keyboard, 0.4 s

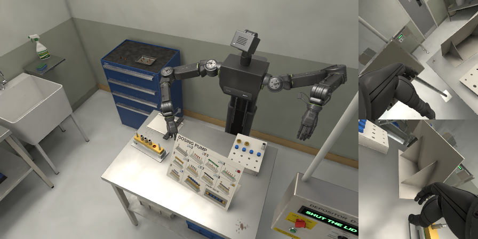R -90 1164 971, -1 100 -2, 30 -2 -95, 32, tips 13 17 104, 20 61 105, 5 62 105, -9 34 55, -18 33 50. L 556 894 753, 0 100 0, 50 0 87, 81, tips 13 10 103, 18 -89 104, 3 -90 105, -11 -90 102, -24 -88 86. Base. Camera 2197, -4 72 69, 100 5 0

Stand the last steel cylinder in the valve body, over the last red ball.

R> d96 r1 w2 i1 q6
